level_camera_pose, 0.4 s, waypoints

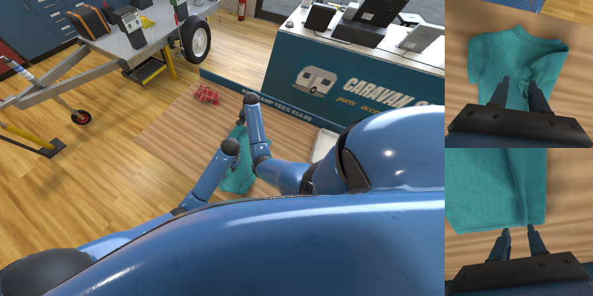R 151 733 554, 7 99 13, -85 -1 53, 36. L 34 715 271, 1 100 3, -85 -1 53, 40. Base. Head -18 62. Camera 807, 0 88 47, 100 0 0
R538683389507599513415499553036 L509679318501600503415499553040 B500500500 E500500

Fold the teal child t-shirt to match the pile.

R544680385508599513415500553036
